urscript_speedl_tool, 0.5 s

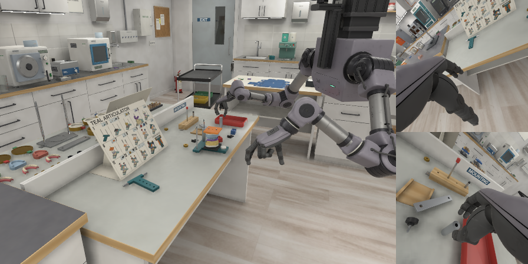R 155 546 1696, -2 100 1, -78 -2 63, 38, tips 15 20 125, 23 73 125, 5 74 126, -11 40 66, -27 38 60. L 234 436 822, 0 100 0, 100 0 -9, 96, tips 15 10 124, 26 -103 125, 5 -104 125, -11 -40 66, -27 -37 59. Base. Camera 650, 0 37 93, 100 0 0

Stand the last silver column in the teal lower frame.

speedl(in_tool([0.001, -0.001, 0.049, 0.00, 0.00, 0.00]), a=5) # right
rq_move(153) # right
set_thumb([0.000, 0.000, 0.000]) # right
set_index([0.000, 0.000, 0.000]) # right
set_middle([0.000, 0.000, 0.000]) # right
set_ring([0.000, 0.000, 0.000]) # right
set_little([0.000, 0.000, 0.000]) # right
speedl(in_tool([0.000, 0.000, 0.000, 0.00, 0.00, 0.00]), a=5) # left
rq_move(0) # left
set_thumb([0.000, 0.000, 0.000]) # left
set_index([0.000, 0.000, 0.000]) # left
set_middle([0.000, 0.000, 0.000]) # left
set_ring([0.000, 0.000, 0.000]) # left
set_little([0.000, 0.000, 0.000]) # left
set_base([0.000, 0.000, 0.000])
